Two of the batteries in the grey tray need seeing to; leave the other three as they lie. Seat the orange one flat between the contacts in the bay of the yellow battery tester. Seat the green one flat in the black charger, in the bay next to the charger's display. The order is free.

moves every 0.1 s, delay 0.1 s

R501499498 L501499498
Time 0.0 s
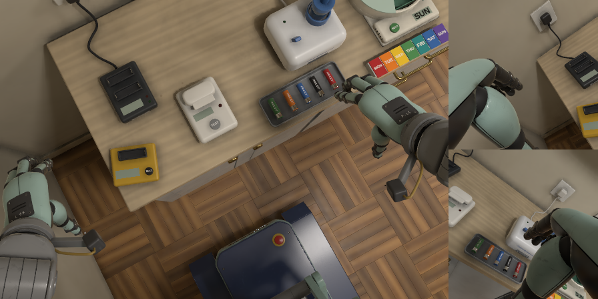C582 R558677281501600500453500588096t515488623i521606624m504606625r487607622e647662258 L434671251499600500547500412096t515512623i521394624m504394625r487393622e426659157

R501499498 Lm500502500
Li498500500m500519499r500511501
Li496500500m500544485r500542494
Li495500500m501554462r502563467
Lm502539457r503548448
Li498500500m501515471r502520458
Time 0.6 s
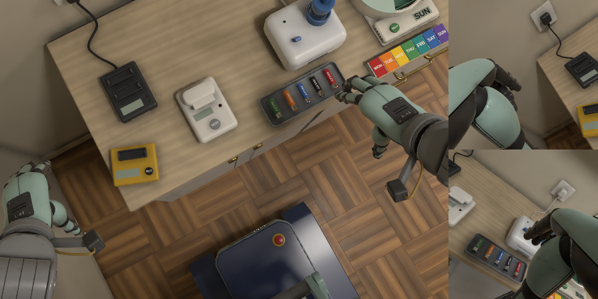C582 R558677281501600500453500588096t515488623i521606624m504606625r487607622e647662258 L434670251499600500547500412085t515512623i518395624m504430616r487426619e426659157

Lr501502479
Lm501501494r500500492
Lm501500496
L506501501500503500500t500497501i500504501
L513503505500507500500t500493502i500507502m500500499
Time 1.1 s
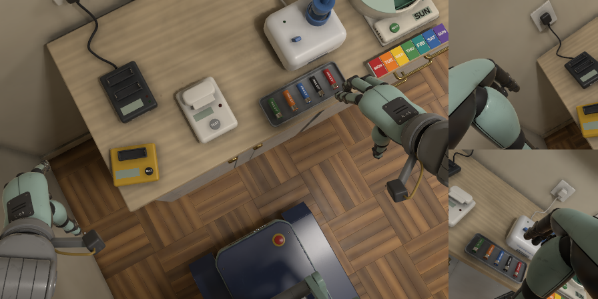C582 R558677281501600500453500588096t515488623i521606624m504606625r487607622e647662258 L434670251499600500547500412072t515512623i515394624m506457576r490460566e426659157

L522505510500511501500t500490501i500509501
L531507514500515501500t500489500i500510500
L538509518500516501500t500490500i500510500
L541510520501516501500t500490500i500510500
L543511520501517501500t500490500i500510500
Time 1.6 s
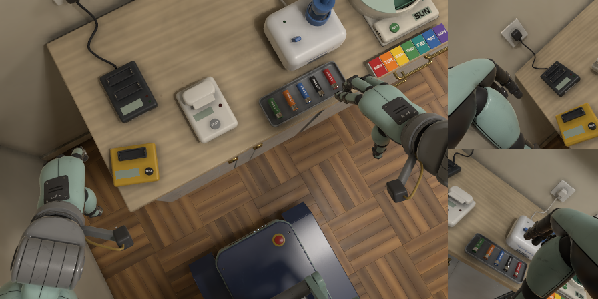C582 R558677281501600500453500588096t515488623i521606624m504606625r487607622e647662258 L448674258497600500526500403051t515498624i515409625m506456575r490460566e429662163

L543512520500517501500t500489500i500510500
L543512520500516501500t500490500i500510500
L543512520501516500500t500490500i500511500
L543513520501517500500t500491500i500511500
L542514520501517501500t500491500i500511500e522504527
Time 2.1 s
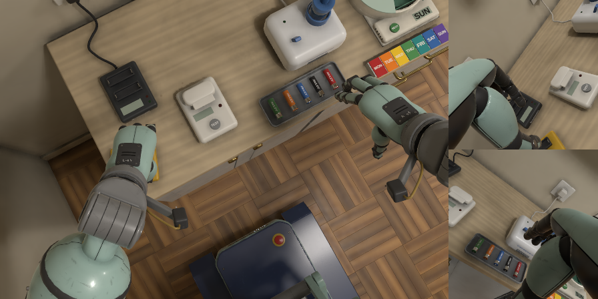C582 R558677281501600500453500588096t515488623i521606624m504606625r487607622e647662258 L471681270496600501495501400026t515482625i515426626m506456575r490460566e438666177

L542514519501516501500t500491500i500505500e523503527
L542514519501516500500t500496500i500504500e525504527
L542516519501516500500i500501500
L541516519501516501500t500495499i500507499m500500499
L541517519501516501500t500498500i500501500m499500500
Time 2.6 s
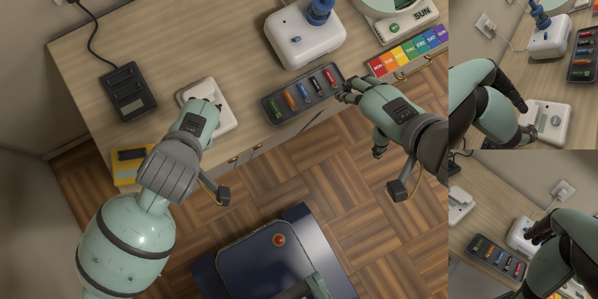C582 R558677281501600500453500588096t515488623i521606624m504606625r487607622e647662258 L494690282495600503463501407011t515472625i516436626m506456574r490460566e449669189

L541518519501517500500m499500500
L540521518501517500500m500500501
L539522518502516500500m501500500
L537524517502516500500
L535528515502516501500e540498520
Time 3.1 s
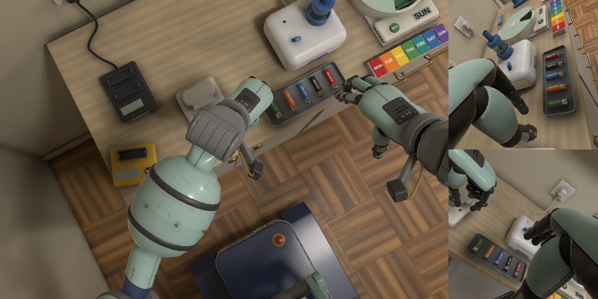C582 R558677281501600500453500588096t515488623i521606624m504606625r487607622e647662258 L514700292495600505438501421009t515471625i516437626m506456575r490460566e466671201

L530530512502516501500e536493518
L524529508502516500500e532489517
L514525504501515500500e530490514
L506519500501512500500e525493510
L503512497501507500500e519496507
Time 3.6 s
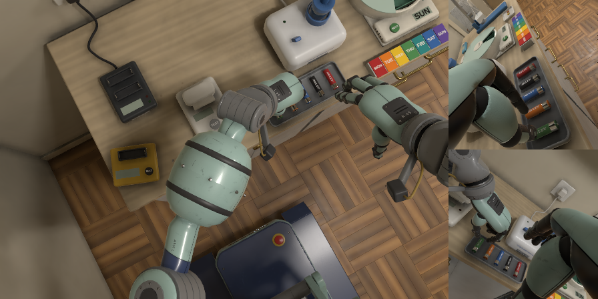C582 R559677281501600500453500588096t515488623i521606624m504606625r487607622e647662258 L530718301496600508415501447009t515471625i516437626m507456574r490460566e481668209

L501503497501503500500
hold
hold
hold
hold
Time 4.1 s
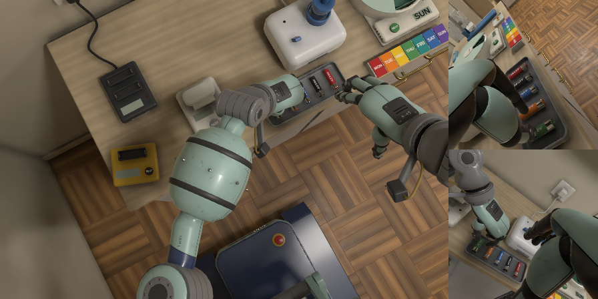C582 R558677281501600500453500588096t515488623i521606624m504606625r487607622e647661258 L531721301497600509412502453009t515471625i516437626m507456574r490460566e483668209

hold
hold
hold
L499505496
L499512497500501500500e516497505
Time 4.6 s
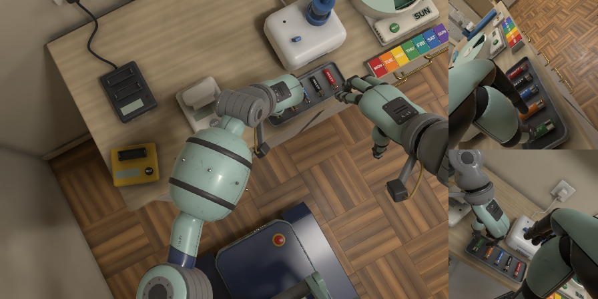C582 R558677281501600500453500588096t515488623i521606624m504606625r487607622e647661258 L531721301497600509412502453009t515471625i516437626m507456574r490460566e483668209

L499514497e517496506
L498511498501501501500e518498505
L500509497e519500504
L501506496t500497500i500502500e517499504
L501503495t500494500i500506500e515498504
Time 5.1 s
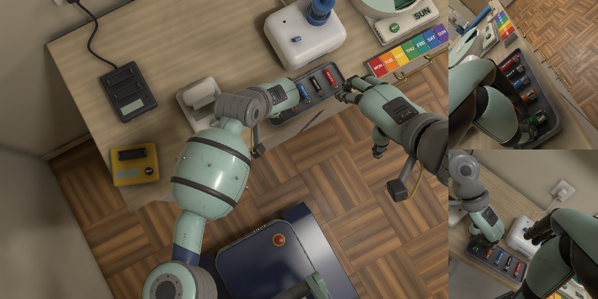C582 R558677281501600500453500588096t515488623i521606624m504606625r487607622e647662258 L530729302497600509411502454009t515471625i516437626m507456574r490460566e486668210

Lt500494500e514497504
L500501496t500493500i500506500
Lt500496499i500503499
Lt501492497i501507497m500500499r500500499
Lt501488496i502511496m500500497r500500497
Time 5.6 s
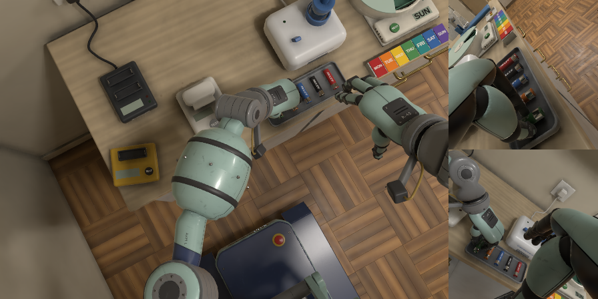C582 R558676281501600500453500588096t515488623i521606624m504606625r487607622e647661258 L531729302497599510411502454003t515468626i516442626m507456574r490460566e486667210

L500500496t501486496i502512496
L500493496500498499500t501486496i502511496m500500497r500500497
L498485496501496499500m500500497r500500497
L493474497501490500500m500500497
L487468498501484499500m500500497r500499497
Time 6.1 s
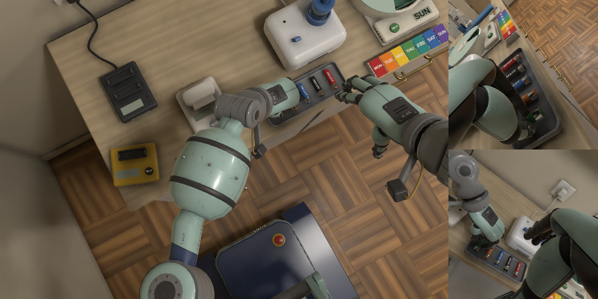C582 R559677281501600500453501588096t515488623i521606624m504606625r487607622e647662258 L530727302497599510412502452002t515467625i516443625m507456570r490460562e483666210

L479468499501482499500e479483497
L471473499500481499500t502487496m500500497r500499497
L465480501500481499500
L462487502501481499500m500500497r500499498
L460493501501481499500
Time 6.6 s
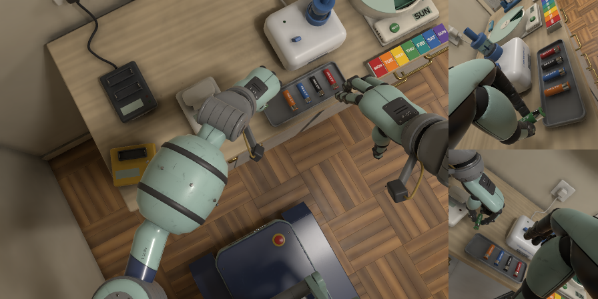C582 R558677281501600500453500588096t515488623i521606624m504606625r487607622e647662258 L517713303496599510433504426002t515466625i516443625m507456566r490459557e467657206

L459495500501481499500
L460497500501481500500m500499498r500499499
L460499501501481500500e495497497
L460500501501481500500
L459499502501481500500
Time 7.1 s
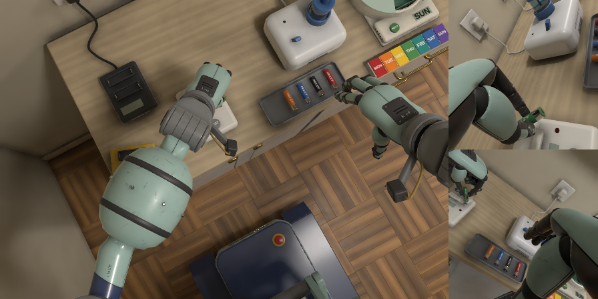C582 R558677281501600500453500588096t515488623i521606624m504606625r487607622e647662258 L496711305494599510461507408002t515466625i516443625m507455563r490457556e457654200

L460499501501481500500
L460499500501481500500
L460499501501481500500
L460500501501481501500
L461502501501481501500
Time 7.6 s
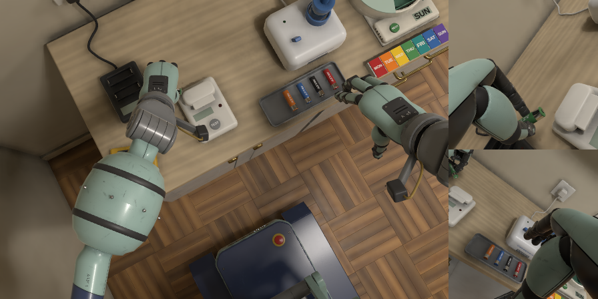C582 R558677281501600500453500588096t515488623i521606624m504606625r487607622e647662258 L470711307491599509501509400003t515466625i516443625m507455562r490457555e452653197

L462503500501481501500
L465505500501481501500e518503512
L471506500501481501500
L480507499501484501500
R501499499 L490509497501488501500
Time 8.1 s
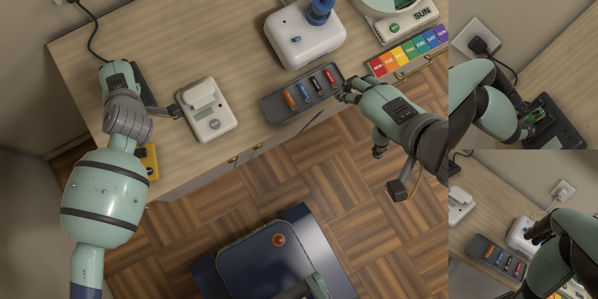C582 R558677281501600500453500588096t515488623i521606624m504606625r487607622e647662258 L449714309487599507536511408003t515466625i516443625m507455562r490457555e455653199

L496505496501493501500
L501501496
hold
hold
hold
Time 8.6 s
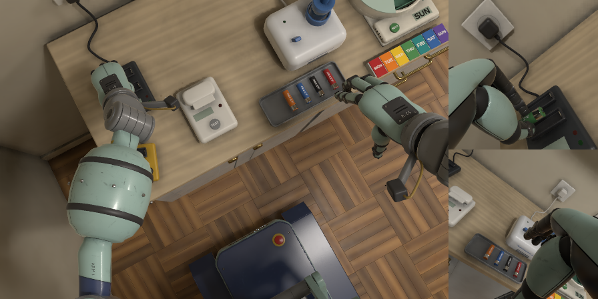C582 R558677281501600500453500588096t515488623i521606624m504606625r487607622e647662258 L446717309486599506547513413003t515466625i516443625m507455562r490457555e457655200

hold
hold
hold
hold
L504501498
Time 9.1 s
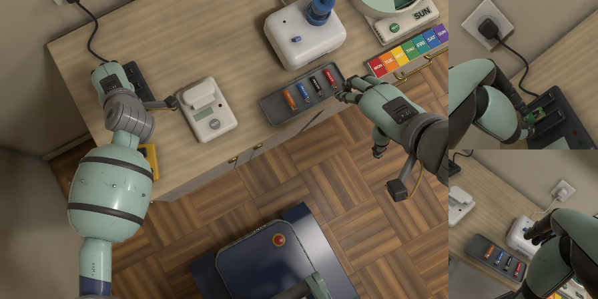C582 R558677281501600500453500588096t515488623i521606624m504606625r487607622e647662258 L446717309485599506547513412003t515466625i516443625m507455562r490457555e457655201

L506504499
L506506498
L505506498
L504505498
L503505496
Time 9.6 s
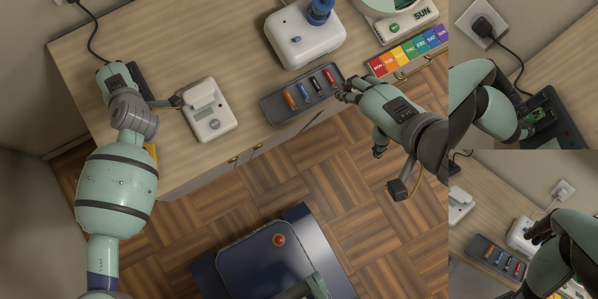C582 R558677281501600500453500588096t515488623i521606624m504606625r487607622e647662258 L448720311485599506547513412003t515466625i516443625m507455562r490457555e460657202

L501504495
L502503495t502490497i501509497
L502501495t501497499i501503499
L502500495t500501500i500499500
hold
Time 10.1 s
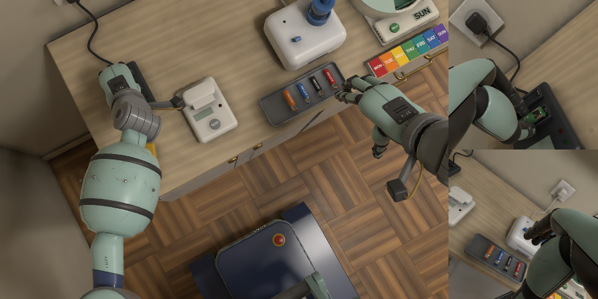C582 R558677281501600500453500588096t515488623i521606624m504606625r487607622e647662258 L448723311485599506547513412003t515467625i516443626m507455562r490457555e461659202

Li500499500
Lt500501500
Lt500503500i500497500
Lt500504500i499496500
Lt500502500m500500502r500501502
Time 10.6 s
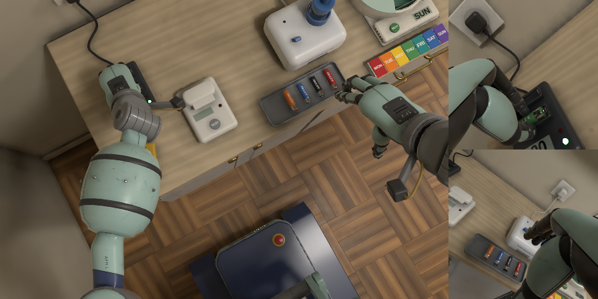C582 R558677281501600500453500588096t515488623i521606624m504606625r487607622e647662258 L448723311485599506547513412007t515469625i516440626m507455562r490457555e461659202

L502497496m500501505r500501505
L504491496499501500500t500499500m500503506r500501506
L506484495499503500500m499501506r500501506
L514479495500509500500r500501505
L524477494499515500500m500499504r500501504
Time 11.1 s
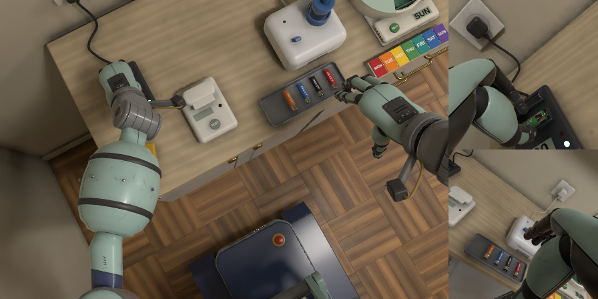C582 R558677281501600500453500588096t515488623i521606624m504606625r487607622e647662258 L449720311485599506545512411009t515471625i515436626m507457569r490459562e460657202

L534480494498518500500m500500502e503493504
L540486494498519500500m500500502e506495505
L544491495499520501500m500500502e509500507
L545494495499519501500e512503508
L545497494499519501500e514505510
